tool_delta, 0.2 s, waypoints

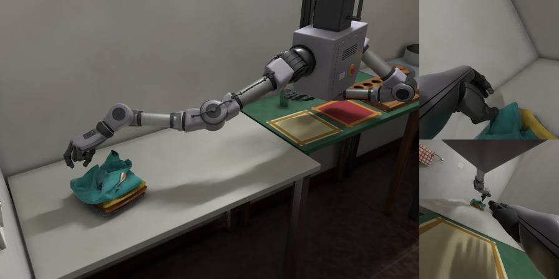R 412 841 1621, -47 80 -38, -76 -59 -29, 29, tips 55 104 74, 30 143 97, 5 154 102, -20 144 98, -44 122 85. L -461 756 1097, -30 94 -16, 82 34 45, 30, tips 15 -24 124, 22 -70 126, 5 -69 125, -11 -40 66, -27 -37 59. Base. Camera 1703, -1 52 85, 100 2 0

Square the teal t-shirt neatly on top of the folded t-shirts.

R500500500500500500499i500500500m500500500r500499500l500500500 L504501502501493512500t500500500i500500500m500500500r500500500l500500500 B500500500
